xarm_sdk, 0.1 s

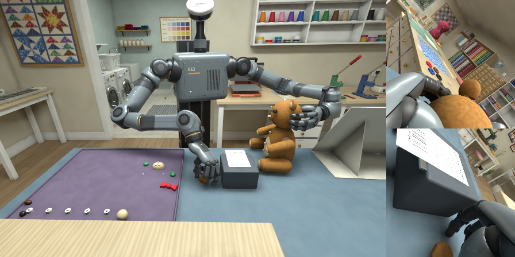R 549 -127 19, 15 -19 -97, 83 55 2, 33, tips 17 13 123, 27 81 125, 6 44 75, -13 40 67. L 502 227 215, -38 -92 -1, -92 38 2, 96, tips 16 20 119, 28 -93 126, 6 -98 126, -17 -92 122. Base. Camera 1067 -293 469, -88 22 -42, 24 97 -2
right.set_servo_cartesian([548.6, -127.5, 19.1, 178.6, 14.2, 123.2])
right.set_gripper_position(296)
right.move_thumb(16.7, 12.5, 123.3)
right.move_index(26.7, 81.1, 125.2)
right.move_middle(5.6, 43.9, 75.2)
right.move_ring(-13.1, 40.2, 67.3)
left.set_servo_cartesian([501.6, 227.5, 215.2, 123.7, -88.6, -56.1])
left.set_gripper_position(850)
left.move_thumb(16.3, 19.8, 119.1)
left.move_index(27.8, -93.1, 125.8)
left.move_middle(5.6, -98.3, 126.1)
left.move_ring(-16.6, -92.2, 121.6)
base.move(0.0, 0.0, 0.0)

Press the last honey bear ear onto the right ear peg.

right.set_servo_cartesian([548.7, -127.6, 18.9, 178.6, 14.2, 123.2])
right.set_gripper_position(252)
right.move_thumb(16.7, 15.4, 123.3)
right.move_index(25.7, 76.5, 125.2)
right.move_middle(5.6, 43.8, 74.5)
right.move_ring(-13.1, 40.3, 66.5)
left.set_servo_cartesian([501.7, 227.4, 215.0, 126.0, -88.6, -58.4])
left.set_gripper_position(742)
left.move_thumb(17.3, -15.6, 126.3)
left.move_index(26.9, -64.6, 124.5)
left.move_middle(4.6, -83.3, 126.0)
left.move_ring(-19.6, -88.0, 121.7)
